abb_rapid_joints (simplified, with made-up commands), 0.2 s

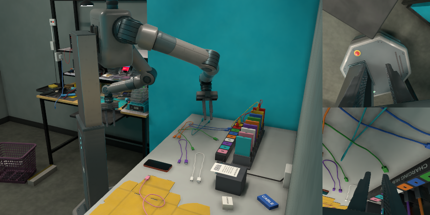R joints 70 17 -110 76 75 -99 -1, 548 -233 922, -24 -58 -78, 92 -39 0, 25. L joints 40 -11 143 112 152 81 124, 85 329 736, -4 -23 -97, 99 -16 0, 40. Torso joints 938. Base. Camera -393 -1644 1605, 38 86 -35, 91 -41 0
T_ROB_R: MoveAbsJ [69.7,17.0,-110.3,75.5,74.6,-99.2,-0.8], v10, fine, tool0;
T_ROB_R: g_MoveTo 24.7;
T_ROB_L: MoveAbsJ [40.2,-11.1,142.6,111.7,151.8,81.0,124.0], v10, fine, tool0;
T_ROB_L: g_MoveTo 40.3;
Set_torso [938.1];
Set_base [0.0,0.0,0.0];

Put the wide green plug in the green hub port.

T_ROB_R: MoveAbsJ [68.4,12.0,-120.5,80.7,66.4,-103.4,-3.9], v300, fine, tool0;
